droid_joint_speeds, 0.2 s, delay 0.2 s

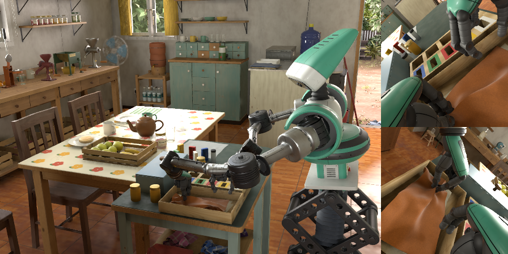R joints 79 -2 -95 100 31 -94 96, 392 169 861, 6 0 -100, 99 9 6, 46, tips 15 16 124, 24 78 125, 6 78 125, -10 40 66, -22 39 60. L joints 72 53 -72 76 112 -71 -75, 530 238 842, -1 -1 -100, -3 100 -1, 0, tips 16 -38 125, 24 -50 125, 7 -47 126, -10 -42 56, -22 -41 51. Torso joints 241. Base. Camera -79 1595 1594, 38 -88 -29, -92 -39 -2

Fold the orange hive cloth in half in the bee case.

[0.00, 0.00, 0.00, 0.00, 0.00, 0.00, 0.00, 0.51, 0.000, 0.000, 0.000, 0.000, 0.000, 0.000, 0.000, 0.000, 0.000, 0.000, 0.000, 0.000, 0.000, 0.000, 0.000, 0.05, 0.06, 0.04, 0.13, 0.00, -0.05, 0.11, 1.00, 0.000, 0.000, 0.000, 0.000, 0.000, 0.000, 0.000, 0.000, 0.000, 0.000, 0.000, 0.000, 0.000, 0.000, 0.000, 0.000, 0.000, 0.000, 0.00]
